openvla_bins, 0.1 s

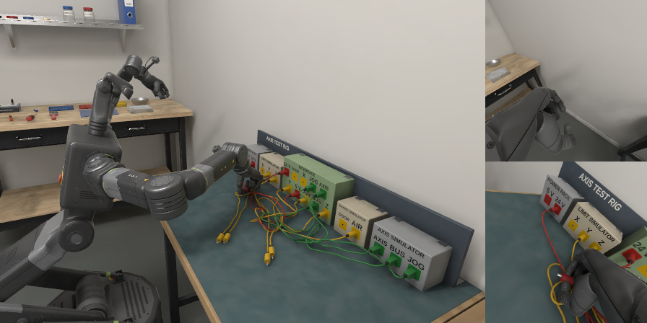R 11 118 1180, -10 90 41, 66 -25 71, 1, tips 17 34 106, 19 58 108, 7 43 68, -10 40 61, -21 40 55. L -379 -312 1545, 46 85 25, -12 34 -93, 14, tips 17 -27 107, 18 -67 108, 6 -44 74, -10 -40 66, -22 -39 59. Base. Camera 531, 2 -94 -35

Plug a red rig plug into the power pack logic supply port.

128 128 128 128 128 128 0 128 128 128 128 128 128 128 128 128 128 128 128 128 128 128 128 128 128 128 128 128 36 128 128 128 128 128 128 128 128 128 128 128 128 128 128 128 128 128 128
